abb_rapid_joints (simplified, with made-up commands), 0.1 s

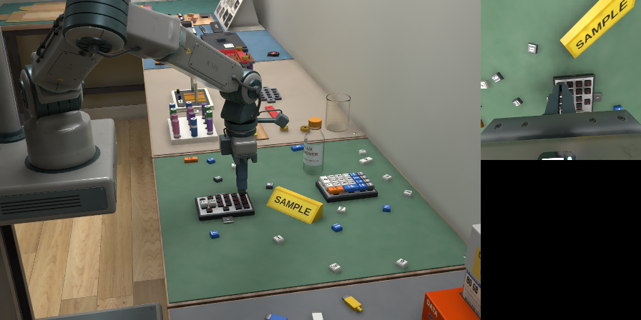R joints -108 -55 -111 124 -68 56 39, 444 -136 44, -1 0 -100, 0 -100 0, 4. Torso joints 478. Base. Camera 249 -1245 652, 15 88 -44, 98 -18 -2
MoveAbsJ [-107.9,-54.8,-110.8,124.2,-67.7,56.1,38.6], v10, fine, tool0;
g_MoveTo 3.7;
Set_torso [477.7];
Set_base [0.0,0.0,0.0];

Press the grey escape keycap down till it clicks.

MoveAbsJ [-108.0,-55.0,-111.1,124.2,-68.0,56.0,38.8], v20, fine, tool0;
g_MoveTo 6.8;
